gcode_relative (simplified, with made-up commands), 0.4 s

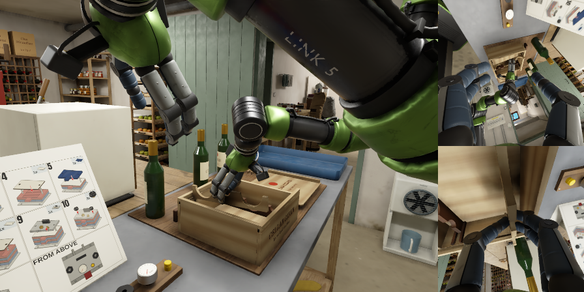R 544 -188 127, 42 -7 -90, 50 85 16, 3, tips 0 -10 145, 12 9 147, -12 11 146. L 615 117 371, -3 -60 -80, 76 -53 38, 70, tips 0 44 145, 12 -43 147, -12 -43 147. Base. Camera 509 452 408, 7 -97 -23, -100 -7 2

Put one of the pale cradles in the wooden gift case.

T1 G91 G1 X1.5 Y-0.2 Z-5.7 A-1.6 B-2.4 C0.0 S0.0
T2 G91 G1 X-0.4 Y-0.1 Z0.2 A0.0 B0.0 C0.0 S70.2
